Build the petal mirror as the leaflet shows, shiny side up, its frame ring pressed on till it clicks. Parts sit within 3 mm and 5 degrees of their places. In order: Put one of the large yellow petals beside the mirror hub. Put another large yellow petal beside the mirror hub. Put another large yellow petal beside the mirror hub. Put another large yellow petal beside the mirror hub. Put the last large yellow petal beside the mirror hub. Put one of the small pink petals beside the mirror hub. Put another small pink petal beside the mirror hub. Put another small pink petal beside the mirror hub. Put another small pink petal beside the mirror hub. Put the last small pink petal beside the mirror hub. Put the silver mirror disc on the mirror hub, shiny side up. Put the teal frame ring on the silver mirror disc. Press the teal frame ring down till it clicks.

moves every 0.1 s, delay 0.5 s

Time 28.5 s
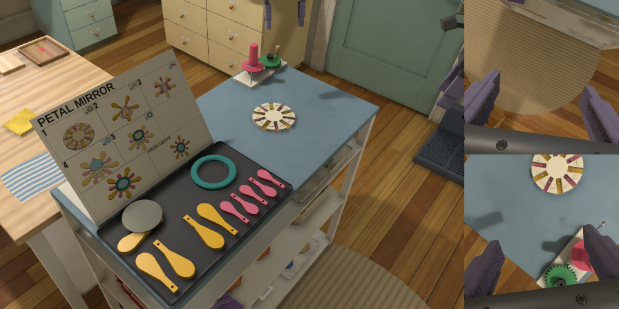C545 R543648537507593464401503490094e562563630 L618633423469595492547522586094e684597492

hold
B500501498
B501503495
B501506489
B502510483
B503513478
B504516473
B505518467
B505521462
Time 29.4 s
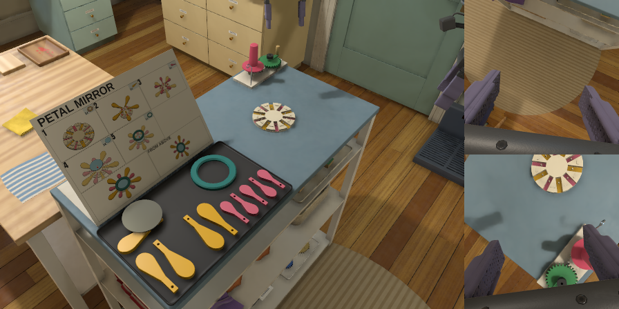C545 R544648538506593464400503491094e563563630 L617633423469595493548522585094e684597492

B506524457
B507527452
B508530448
B508532444
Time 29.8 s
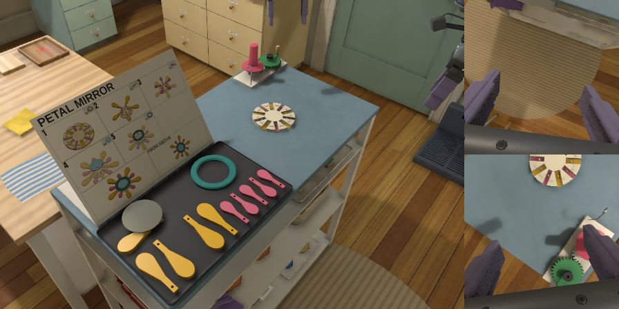C545 R546648543504593464400503498094e571563632 L611633422469595495554522581094e683597486

B509534440
B510536436
B510538433
B511539430
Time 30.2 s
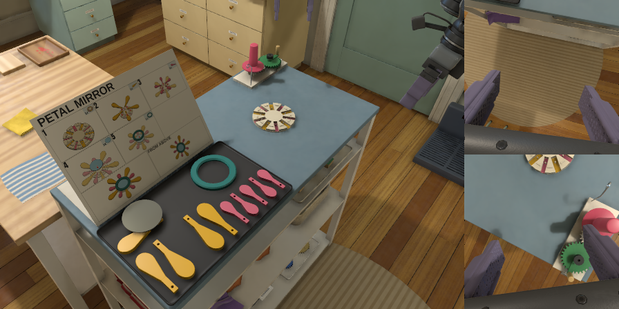C545 R552648551499593463401503512094e588563636 L599633423469595499565522573094e680597477

B512541426
B512542424
B512544422
B513545420
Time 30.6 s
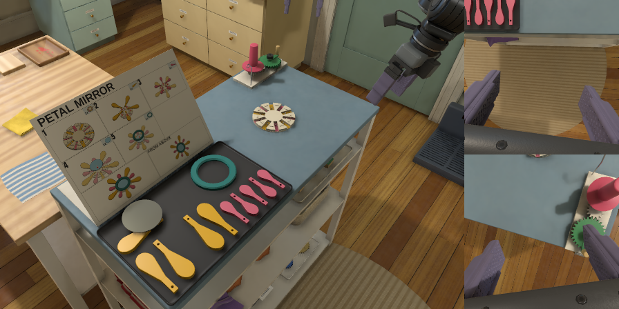C545 R561648560492593464405503531094e612563637 L584633426469595505577522560094e673597464

B514546418
B514546417
B513546417
B513547416
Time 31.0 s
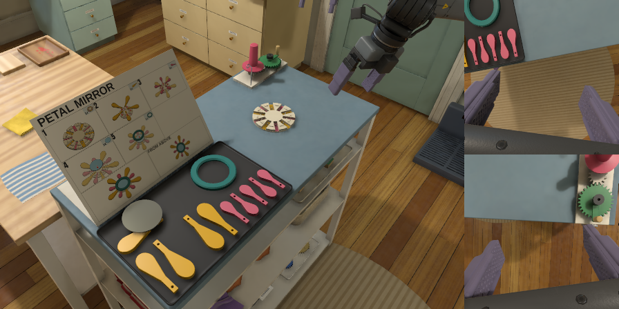C545 R573648568485593467413503549094e641563633 L568633432471595511588522543094e662597450

B514547416
B514547416
B514546417
B513546418
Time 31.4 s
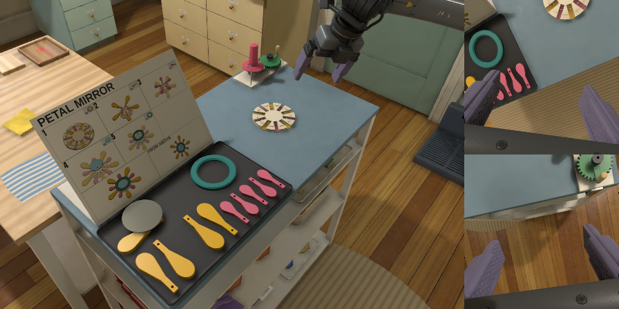C545 R592648575476593472430503572094e672563620 L548633446475595519596522517094e646597438

B513545419
B513544421
B512543423
B512542426
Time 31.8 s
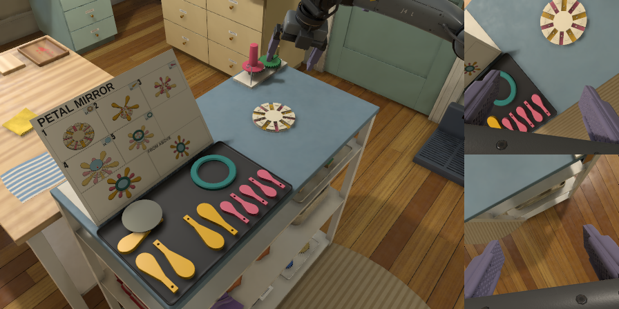C545 R608648577470593479449503586094e699563599 L536633461480595524597522494094e627597430

B511540428
B511538432
B510536435
B509535438
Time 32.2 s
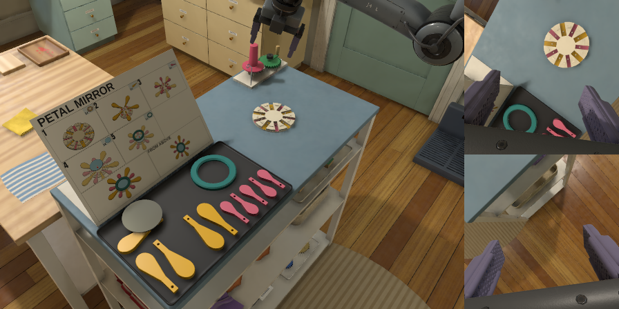C545 R627648574465593488474503597094e719563573 L526633482488595529592522467094e607597428

B508533442
B508530447
B507527451
B506525456
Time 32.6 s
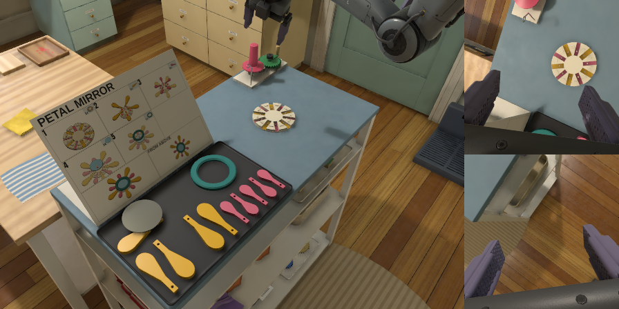C545 R642648568464593495496503600094e731563547 L523633500494595531583522448094e589597430

B506522460
B505520465
B504517471
B503513477
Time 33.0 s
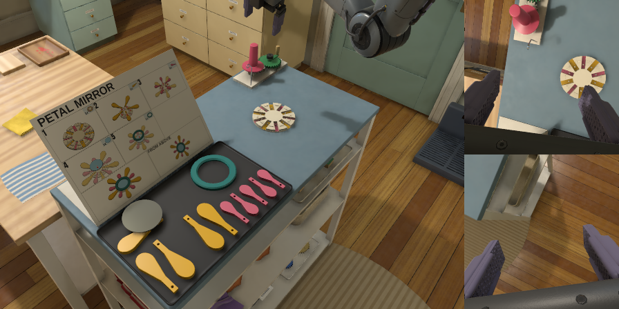C545 R651649562463593501512503599094e737563524 L523633513499595531574522436094e576597434

B502510481
B502508486
B501505492
hold
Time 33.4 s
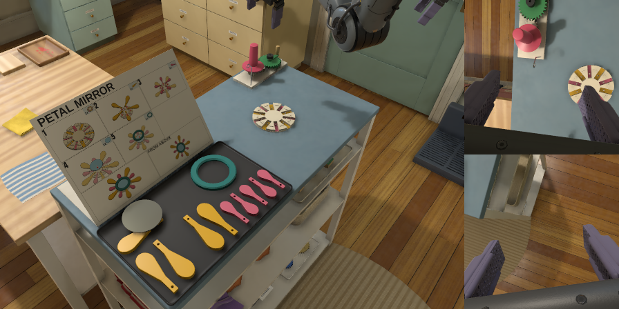C545 R657648556464593506524503597094e738563507 L525633524503595531565522427094e567597439

hold
hold
hold
R500501500 L500501500
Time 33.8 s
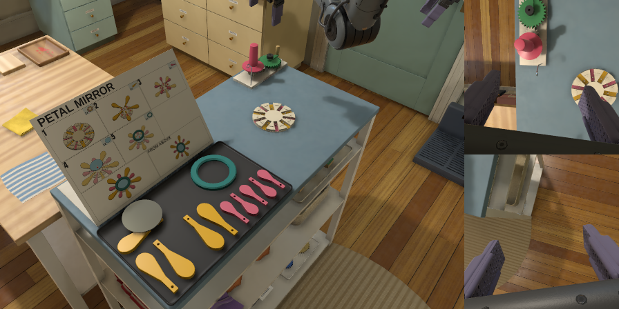C545 R660649553464593508530503595094e738563499 L526633529505595531560522423094e563597441

R500505500e500505500 L500505500e500505500
R500512500e500513500 L500512500e499513500
R500519499e500519500 L500520499e500519500
R500525500e499522500 L500525500e504520501
R500526500e499523500 L500525500e505520501
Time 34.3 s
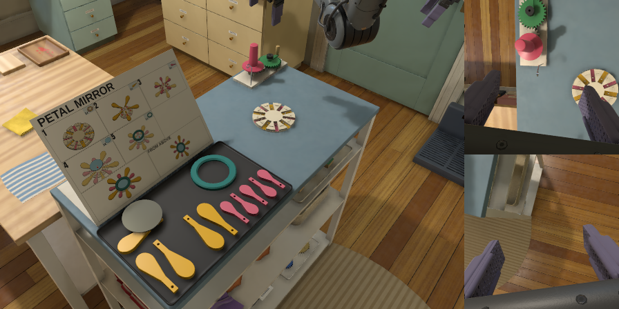C545 R660648552464593508530503595094e737563499 L526633529505595531560522423094e563597441

R500521500e500521500 L500521500e502520500
R500520500e500520500 L500520500e501520500
R500519501e500520500 L500520500e500520500
R500519500e500520500 L500520500e499520500
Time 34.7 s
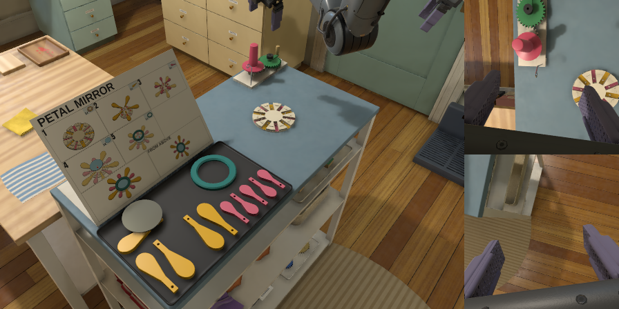C545 R660654552464593508530503595094e737568499 L526639529505595531560522423094e563602441

R500520500e500520500 L500519500e499520500
R500520500e500520500 L500519500e499520500
R500517500e501518501 L500517500e496521499
R500510500e502514501 L500511500e493518498
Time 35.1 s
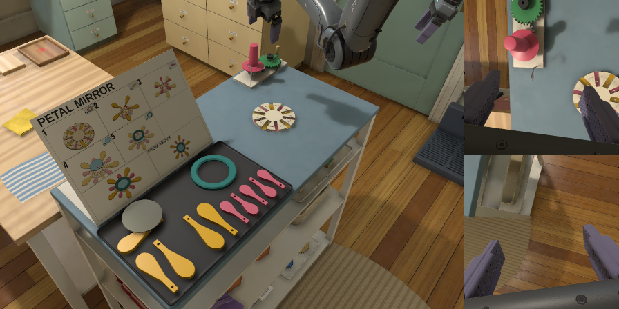C545 R660664552464593508530503595094e737578498 L526649529505595531560522423094e565611442

hold
hold
L500500501
hold
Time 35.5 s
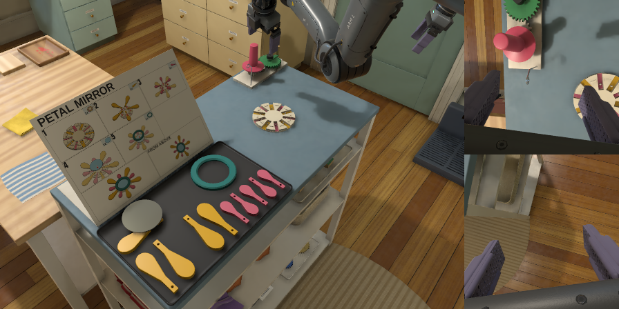C545 R660673552464593508530503595094e737587498 L526658529505595531560522423094e564620442

R500501500
hold
L498500499500501501500
L495500498500503503500
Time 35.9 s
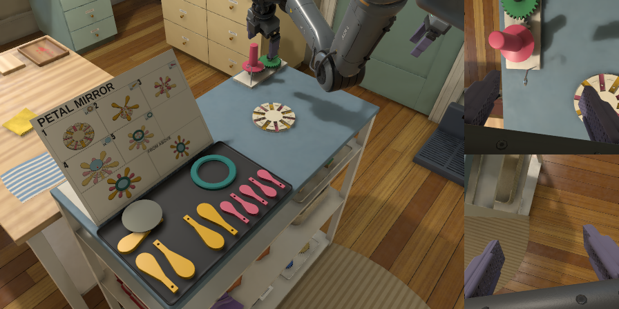C545 R660675553464593508530503595094e738590499 L526660529505595531560522423094e562625441

L490501496499505506500
L486501494499507509500
L481500492499509512500
L478500491498512515500
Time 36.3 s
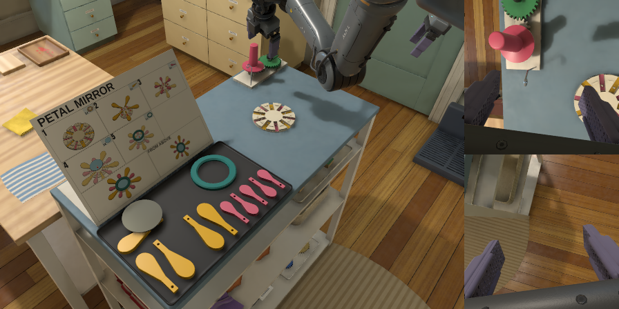C545 R660676553464593508530503595094e737591499 L526660529505595531560522423094e563624441

L475500490497515517500e481503486
L473499488496517519500e479502485
L472498487494520521500e476501481
L471498485492522523500e473500477
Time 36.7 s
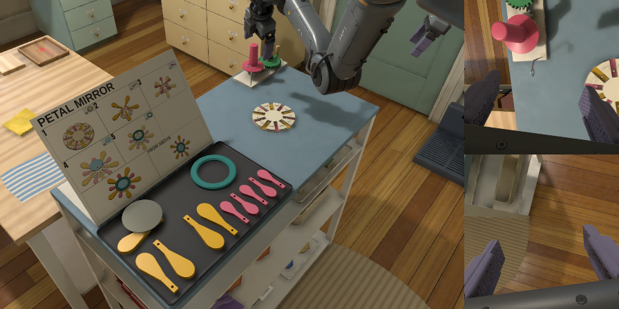C545 R660676553464593508530503595094e737591499 L521661527497595530550527418094e560625439

L471497484491524524500e472499474
L472496484489526525500e471497472
L474497483487529526500e469494470
L477497482484530527500e468492469
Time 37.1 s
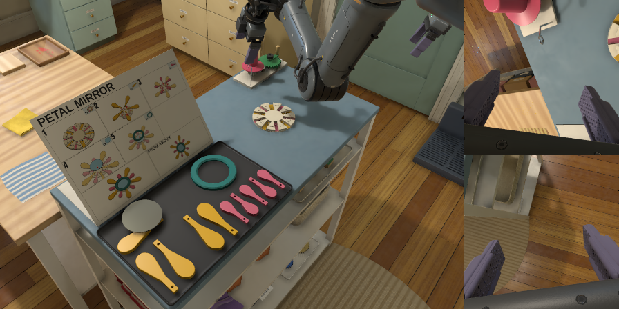C545 R660676553464593508530503595094e737591499 L509660523478593528520533408094e551627432

L481498480482531527500e467488468
R500500500 L484499479480532527500e466484466
L487501477478533527500e467481466
L490503475476534526500e468477466
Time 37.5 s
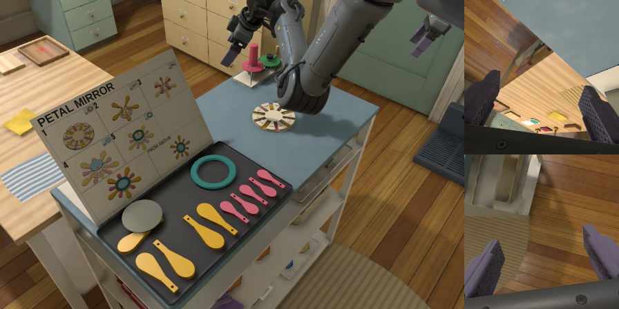C545 R660676553464593508530503595094e737591499 L497659516454585528473516405094e539626421

L494506472474534525500e468473466
L497508469473534525500e469469469
L499510466472534524500
L501511462472533522500
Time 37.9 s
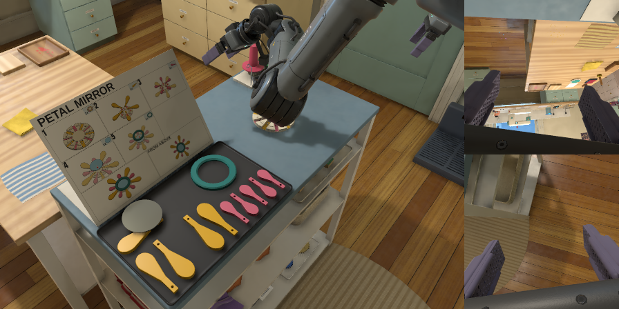C545 R660676553464593508530503595094e737591499 L489658507436570533433471432094e524620407

L502512458472533521500
L503512455471532520500
L503511452472530518500
L503510450473529517500e480456486
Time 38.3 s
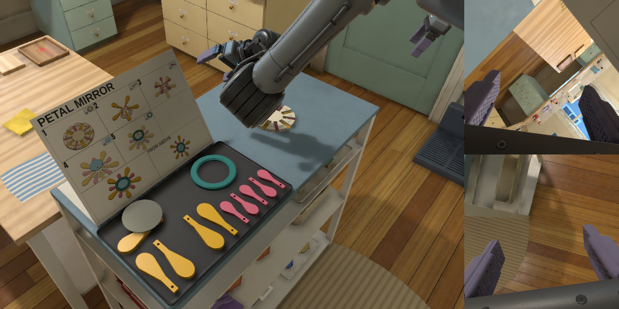C545 R660676552464593508530503595094e737591499 L486661494431558543433427491094e509609393

L502508448473528515500
L501505447475527514500
L501504447476525512500
L501501449478523510500
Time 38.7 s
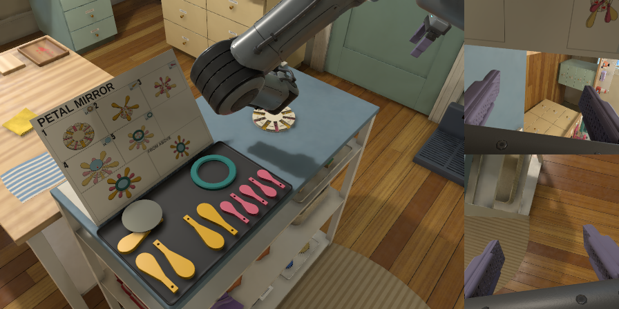C545 R660676552464593508530503595094e737591499 L487666474436558551470420552094e498591381

L500498452480521509500
L500496454481519508500
L500495458483516506500
L500494463485514505500
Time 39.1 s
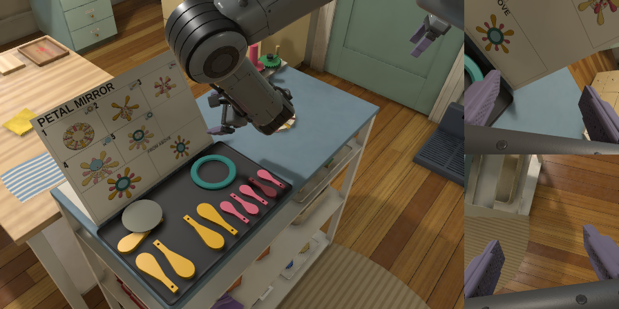C545 R660676552464593508530503595094e737591499 L488669451445565553516446583094e491572375

L500494468487512504500
Re500500500 L500494474490510503500e500480500
L499494479492508502500
L499495485494506502500
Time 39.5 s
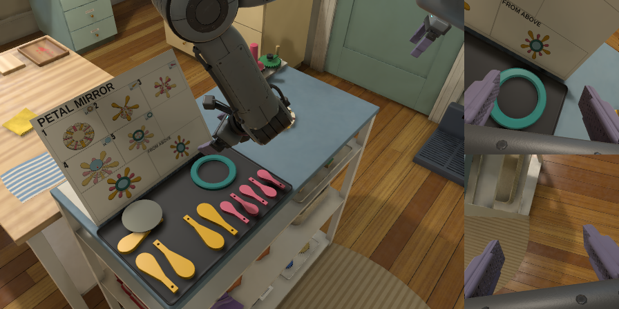C545 R660676552464593508530503595094e737591499 L488668430451573548548477584094e487555374

L500498490496504501500
L500499496
hold
L500500500
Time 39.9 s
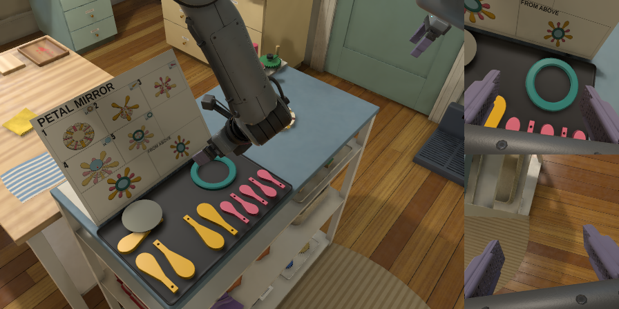C545 R660676552464593508530503595094e737591499 L488665416455578542564495577094e486544375

hold
hold
L498504490500500500460
L495509479
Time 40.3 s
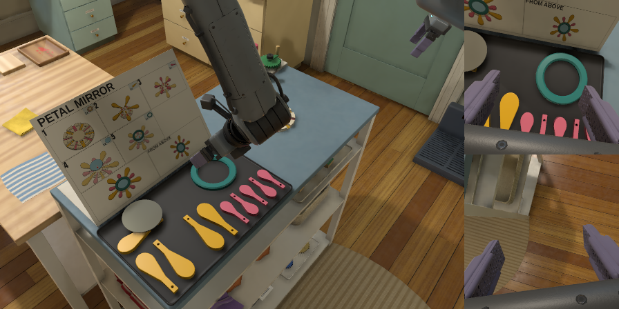C545 R660676552464593508530503595094e737591499 L488664413456580541567500574094e486540375

L492514468500500501500
L490517460
L489520456
L488522454
L488523454500500501500
L488524454
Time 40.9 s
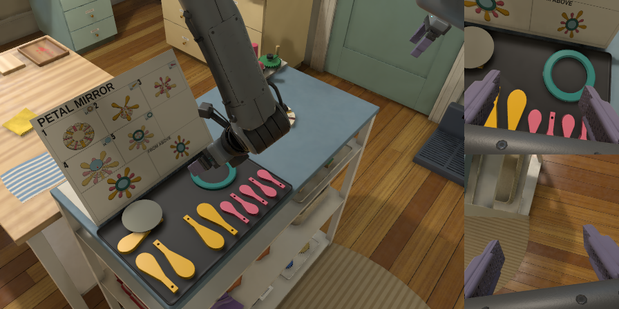C545 R660676552464593508530503595094e737591499 L486667406456580541567500574094e487542375

L489525455501500501500
L489526457
L491526462
L492524467
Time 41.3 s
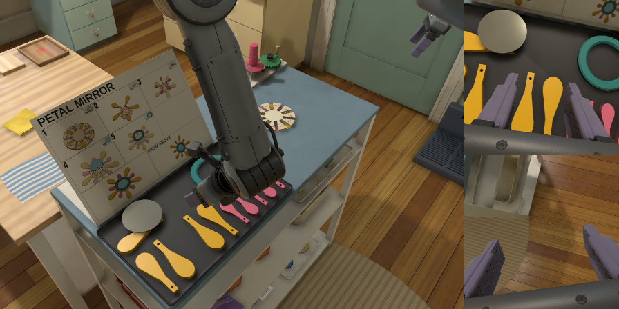C545 R660676552464593508530503595094e737591499 L481676387455579541568500574054e488550372

L494519476
L496513485
L497506494
hold
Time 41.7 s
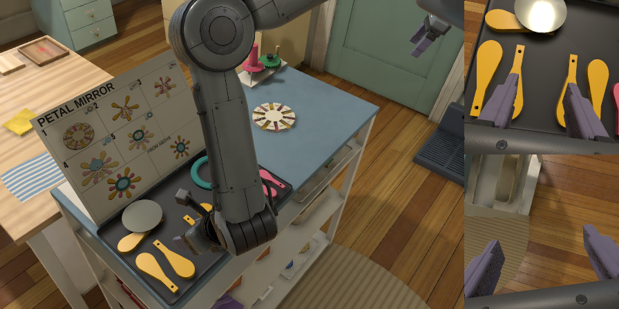C545 R660676552464593508530503595094e737591499 L476687367455578542568499573054e493565367

hold
hold
L498506503500500501500
L496511505
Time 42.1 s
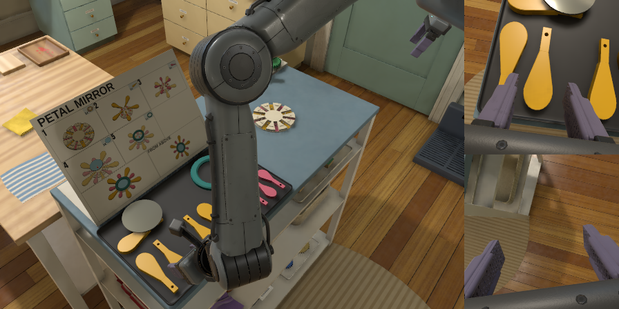C545 R660676552464593508530503595094e737591499 L473694358455578542568500573054e499575363

L497514505
L497515503
L498514502
L500511501
L500506500
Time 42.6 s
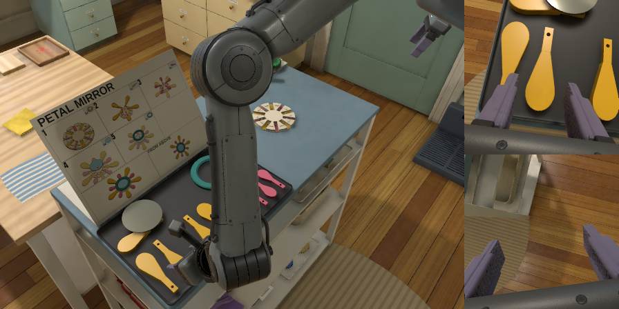C545 R660676552464593508530503595094e737591499 L473695359454578542568500574054e499576363

hold
hold
L500500500500499500479
hold
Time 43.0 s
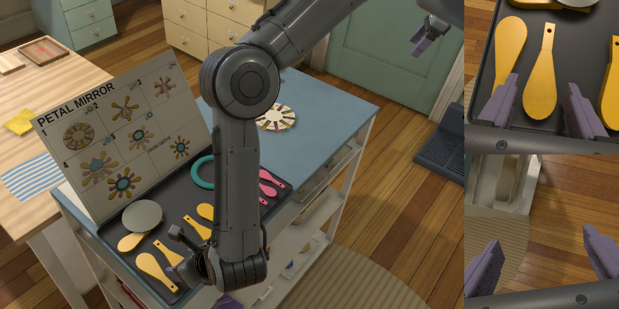C545 R660676552464593508530503595094e737591499 L472702360454578542568500574054e502582363

hold
hold
hold
hold
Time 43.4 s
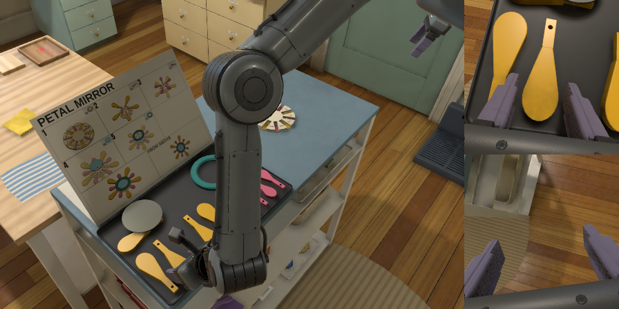C545 R660676552464593508530503595094e737591499 L472703360454578542568500574054e503583363

hold
hold
L501490500500501500490
L502480503500503500500
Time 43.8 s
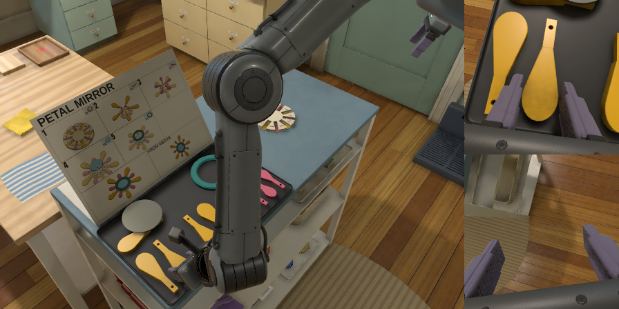C545 R660676552464593508530503595094e737591499 L472703360453578542567500574044e503583363

L506477516500507500500
L512480532500512500500
L517486543500515500500
L520492548501517499500
L521496549501517499500
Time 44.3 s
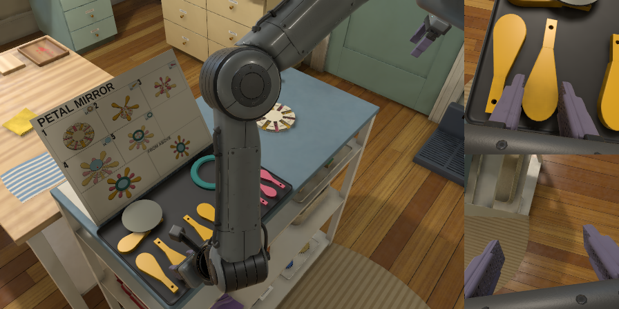C545 R661676553464593508530503595094e737591499 L472700360454578542568501573041e502581363

L521498549500517500500
L521499550500517500500
L521500549500516499500
L521500548500516499500
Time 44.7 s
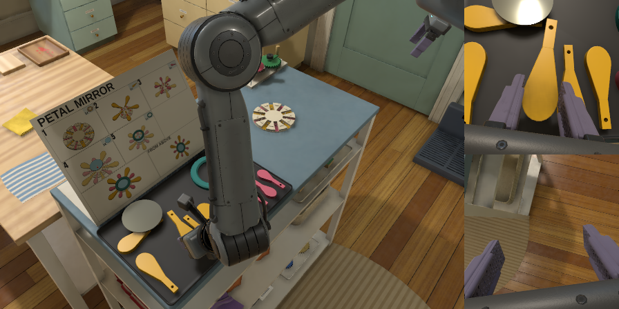C545 R660676552464593508530503595094e737591499 L478693375462578549580501560041e495571366

L521500548500517500500
L521500548500517500500
L521500548500516499500
L521500548500516499500
